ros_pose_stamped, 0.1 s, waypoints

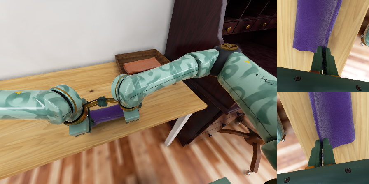R 448 -36 856, 27 3 -96, 96 6 27, 4. L 444 123 855, 28 0 -96, -96 -6 -28, 4. Base. Head -14 46. Camera 206 -20 1239, 68 -17 -72, -25 -97 0
right_pose: {position: {x: 0.4480, y: -0.0360, z: 0.8558}, orientation: {x: 0.676, y: 0.723, z: 0.107, w: 0.089}}
right_gripper: {position: 0.0045}
left_pose: {position: {x: 0.4443, y: 0.1231, z: 0.8547}, orientation: {x: -0.719, y: 0.680, z: -0.102, w: 0.097}}
left_gripper: {position: 0.0043}
base: {forward: 0.0000, left: 0.0000, turn_left: 0.000}
head: {pan: -0.250, tilt: 0.799}

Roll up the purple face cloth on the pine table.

right_pose: {position: {x: 0.4440, y: -0.0348, z: 0.8719}, orientation: {x: 0.676, y: 0.722, z: 0.111, w: 0.096}}
right_gripper: {position: 0.0039}
left_pose: {position: {x: 0.4392, y: 0.1244, z: 0.8706}, orientation: {x: -0.719, y: 0.680, z: -0.102, w: 0.105}}
left_gripper: {position: 0.0000}
base: {forward: 0.0002, left: -0.0002, turn_left: 0.000}
head: {pan: -0.248, tilt: 0.799}
